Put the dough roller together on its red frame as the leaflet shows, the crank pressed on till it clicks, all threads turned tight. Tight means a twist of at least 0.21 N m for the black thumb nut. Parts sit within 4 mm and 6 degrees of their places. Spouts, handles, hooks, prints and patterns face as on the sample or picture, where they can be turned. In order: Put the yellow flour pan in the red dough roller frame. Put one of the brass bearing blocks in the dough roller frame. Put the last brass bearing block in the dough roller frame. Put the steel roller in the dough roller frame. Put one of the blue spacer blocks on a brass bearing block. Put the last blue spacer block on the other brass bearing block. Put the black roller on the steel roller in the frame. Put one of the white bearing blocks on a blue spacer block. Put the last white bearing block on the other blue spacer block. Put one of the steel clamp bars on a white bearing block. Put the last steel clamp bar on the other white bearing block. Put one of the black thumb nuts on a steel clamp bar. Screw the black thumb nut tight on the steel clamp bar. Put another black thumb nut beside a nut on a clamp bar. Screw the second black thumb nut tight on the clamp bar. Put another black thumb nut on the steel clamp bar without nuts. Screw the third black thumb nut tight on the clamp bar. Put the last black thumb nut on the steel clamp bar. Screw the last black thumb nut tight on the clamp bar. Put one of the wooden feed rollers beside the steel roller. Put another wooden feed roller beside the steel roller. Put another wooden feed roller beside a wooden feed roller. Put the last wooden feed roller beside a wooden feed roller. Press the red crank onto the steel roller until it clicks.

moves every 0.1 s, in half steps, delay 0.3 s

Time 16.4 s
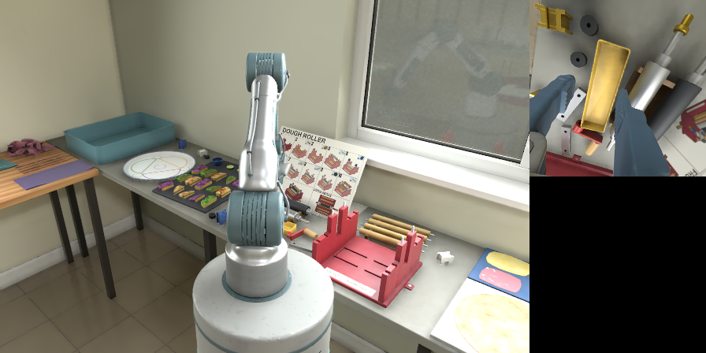C526 R505698592500600500553500585064e501558532

R499504498
R500512500500502500500
R498524501
R500532500
R500534500
R500530500
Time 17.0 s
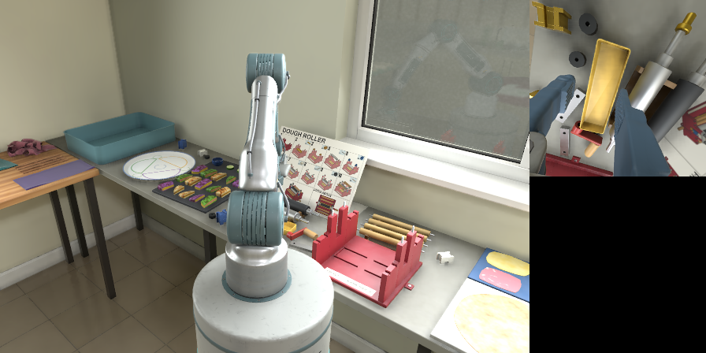C526 R505699592500600500554500584064e501560533

R499522498
R498512497501500502487
hold
R498498494
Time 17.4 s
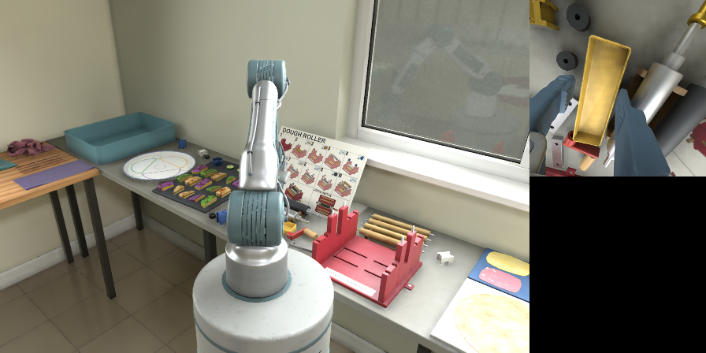C526 R505706592500600500554500584064e502565537

hold
hold
hold
hold
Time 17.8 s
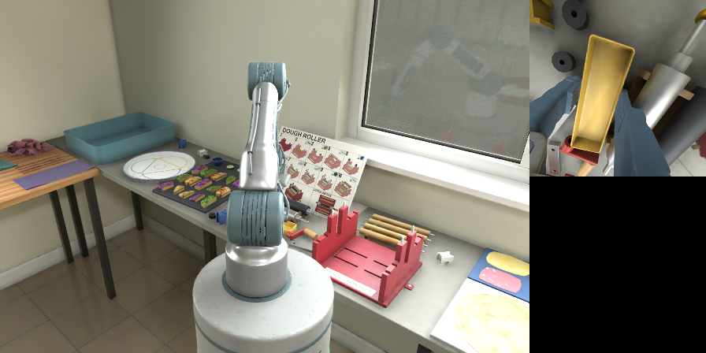C526 R505709592499600500554500584055e502566538

hold
R499490498
R499478498
R501458497
R501438497
R501416497
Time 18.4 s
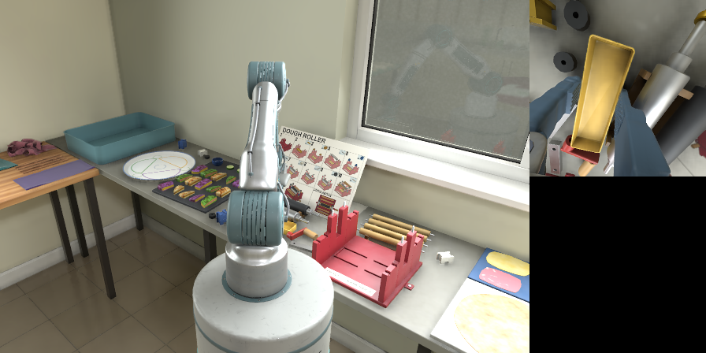C526 R505708592499600500554500584055e502565537

R501402497
R499394498
R501392497
R501394494
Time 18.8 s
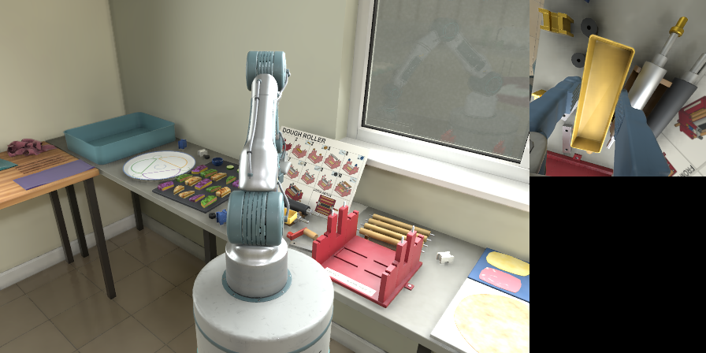C526 R505696592499600500554500584055e501557531

R506396491
R520406483
R534420471500502500500
R552442455
